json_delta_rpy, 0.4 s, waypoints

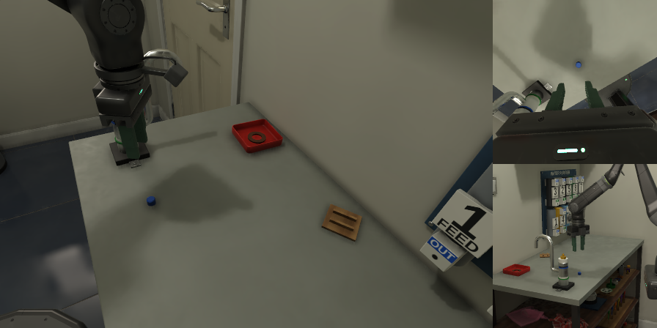R 508 -104 148, 0 0 -100, -74 -67 0, 38. Base. Camera 324 -521 481, 58 48 -66, 68 -73 7

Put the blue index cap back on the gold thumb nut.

{"arm": {"position": {"x": -3.3, "y": -16.9, "z": -84.0}, "rotation": {"roll": 0.0, "pitch": -0.3, "yaw": 27.0}}, "base": {"forward": -0.4, "left": 0.1, "turn_left": 0.0}}
